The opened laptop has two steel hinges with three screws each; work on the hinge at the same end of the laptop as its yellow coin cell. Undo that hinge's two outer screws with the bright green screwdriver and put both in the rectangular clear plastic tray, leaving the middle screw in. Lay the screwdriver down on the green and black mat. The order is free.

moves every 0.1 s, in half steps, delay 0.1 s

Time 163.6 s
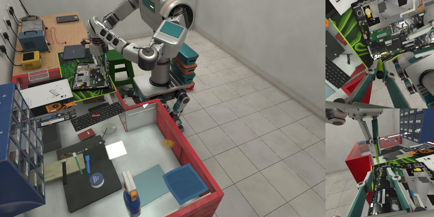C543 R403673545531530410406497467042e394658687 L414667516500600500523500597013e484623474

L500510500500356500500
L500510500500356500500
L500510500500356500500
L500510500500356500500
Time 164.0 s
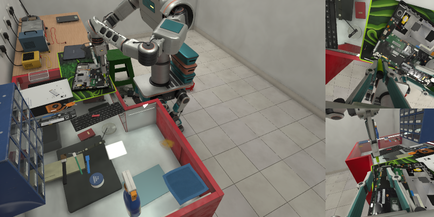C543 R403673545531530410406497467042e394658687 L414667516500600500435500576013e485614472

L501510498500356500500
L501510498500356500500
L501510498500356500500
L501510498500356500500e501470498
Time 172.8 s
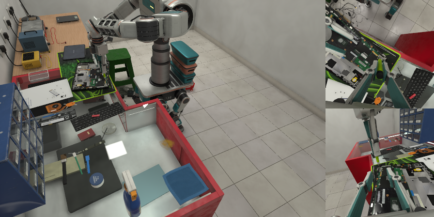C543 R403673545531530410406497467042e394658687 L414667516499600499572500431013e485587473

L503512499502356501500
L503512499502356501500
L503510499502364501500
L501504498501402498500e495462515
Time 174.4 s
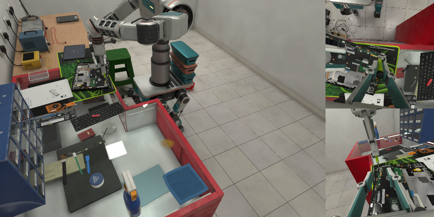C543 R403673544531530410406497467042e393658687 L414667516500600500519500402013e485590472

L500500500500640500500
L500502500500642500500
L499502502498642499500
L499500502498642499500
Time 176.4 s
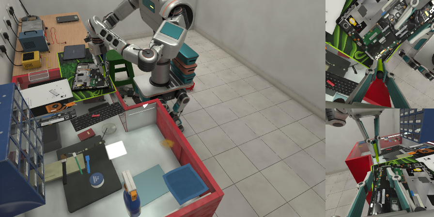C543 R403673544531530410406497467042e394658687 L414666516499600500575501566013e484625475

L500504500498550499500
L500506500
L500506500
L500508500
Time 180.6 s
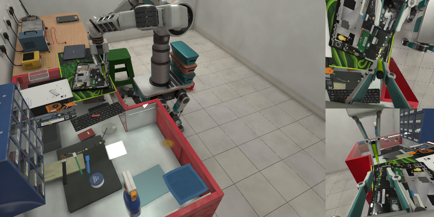C543 R403673544531530410406497467042e394658687 L414667516500600499595500532013e484576476

L500500500500636500500
L500500500500640500500
L500500500500642500500
L500500500500642500500
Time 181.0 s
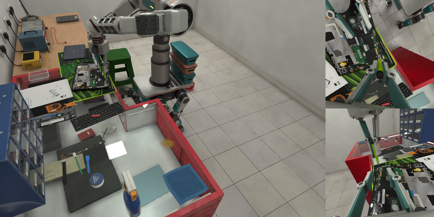C543 R403673544531530410406497467042e394658687 L414666516500600500591500458013e485582474

L500500500500642500500
L500500500498640499500
L500502500498640499500
L500502500498640499500
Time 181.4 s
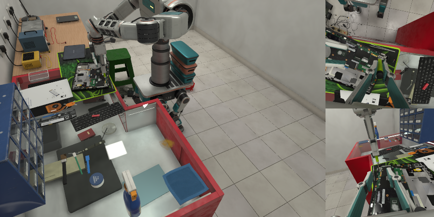C543 R403673544531530410406497467042e394658687 L414666516500600500529500404013e485590472

L500502500500642500500
L500500500500642500500
L500500500500642500500
L500500500500642500500
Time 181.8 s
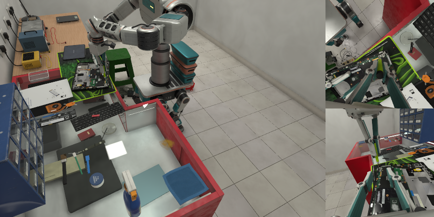C543 R403673544531530410406497467042e394658687 L414666516500600500449500414013e486597471

L500500500498642499500
L500500500498640499500
L500502500498640499500
L499502502500640500500
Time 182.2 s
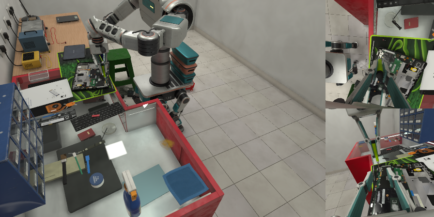C543 R403673544531530410406497467042e394658687 L414666516500600500402500481013e486603471

L500502500500642500500
L500500500500642500500
L500500500498642499500
L500500500498642499500e495546509
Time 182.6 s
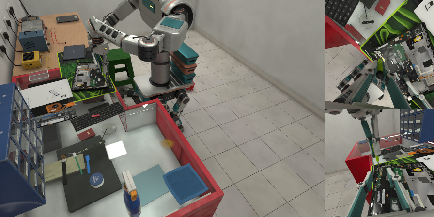C543 R403673544531530410406497467042e394658687 L414666516500600500420500560013e485610471

L500500500500642500500
L500500500500642500500
L501500498500640500500
L500500500498640499500
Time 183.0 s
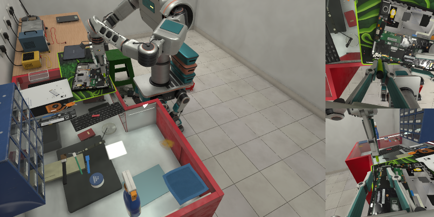C543 R403673544531530410406497467042e394658687 L414666516500600500501500600013e485619473

L500502500498640499500e495548515
L500502500500642500500
L500502500500634500500
L500502500500596500500
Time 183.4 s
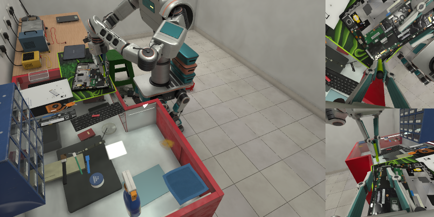C543 R403673544531530410406497467042e394658687 L414666516500600500568500574013e484625475

L500504500
L500506500
L500508500
L500508500
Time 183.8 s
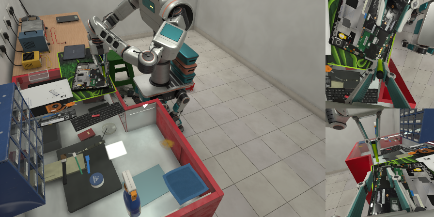C543 R403673544531530410406497467042e394658687 L414667516500600500592500540013e484629477

L500510500
L500512500
hold
hold
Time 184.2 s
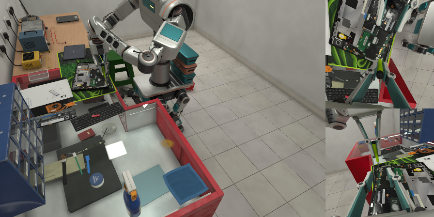C543 R403673545531530410406497467042e394658687 L414667516500600500592501539013e484629477

L500512500500454500500e503496497
L500512500500406500500e505482491
L500512500500370500500e507468486
L500512500500358500500e508462484
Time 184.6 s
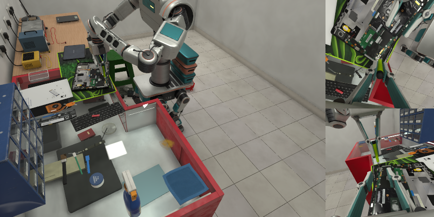C543 R403673545531530410406497467042e394658687 L414667516500600500576501565013e484628476

L501512498500356500500e508462484
L501512498500356500500
L501512498500356500500
L501512498500356500500
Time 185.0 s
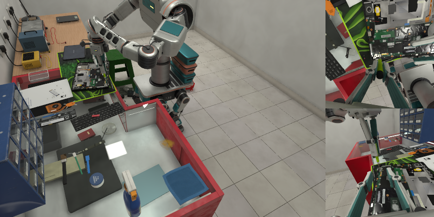C543 R403673545531530410406497467042e394658687 L414667516500600500503500600013e484620473

L501512498500354500500
L501512498500354500500
L501512498500354500500
L501512498500356500500
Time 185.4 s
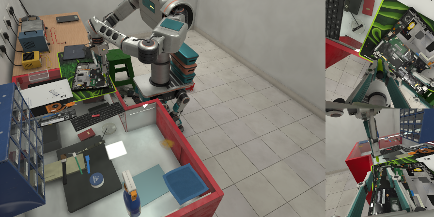C543 R403673545531530410406497467042e394658687 L414667517500600500428500569013e485612472

L501512498500356500500e501470498
L501512498500356500500
L501512498500356500500
L501512498501356498500
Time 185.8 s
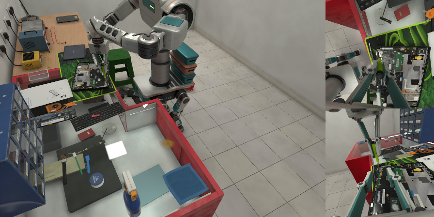C543 R403673545531530410406497467042e394658687 L414667517499600500400499493013e486606471

L501512498501354498500
L501512498501354498500
L501512498500356500500
L501512498500356500500
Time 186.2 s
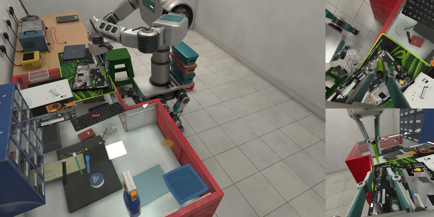C543 R403673545531530410406497467042e394658687 L414667517499600500447499415013e485597471

L501512498501356498500
L501512498501354498500
L501512498501356498500
L503512499500356500500
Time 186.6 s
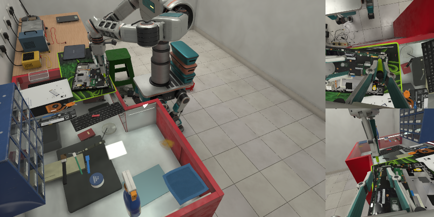C543 R403673545531530410406497467042e394658687 L414667516500600500518500402013e485592472

L503512499500356500500
L503512499502354501500
L503512499502354501500
L503512499502354501500
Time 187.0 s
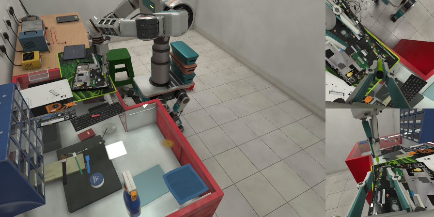C543 R403673545531530410406497467042e394658687 L414667516499600499585500447013e485585473

L501512498502356501500
L501510498503364499500
L501506498501402498500e495462515
L501500498500454500500
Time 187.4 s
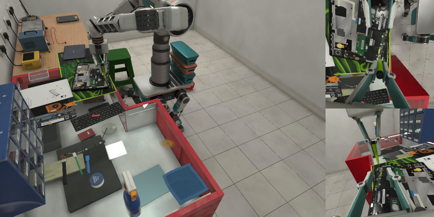C543 R403673545531530410406497467042e394658687 L414667516500600500597500525013e484578475

L502498501500526500500
L501498498500584500500
L501498498500622500500
L498500499500636500500
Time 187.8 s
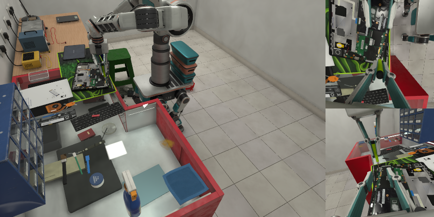C543 R403673544531530410406497467042e393659687 L414666516500600500600500508013e484577476

L500500500500640500500
L500500500498642499500
L500500500500642500500
L500502500500642500500
